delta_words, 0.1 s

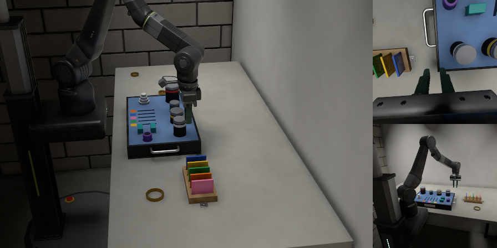R -1 744 1380, 0 100 0, -14 0 99, 20. Base. Camera 903, 0 49 87, 100 1 0

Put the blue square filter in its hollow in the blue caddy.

R right 13 down 7 near 55 tipaway 0 B500500500
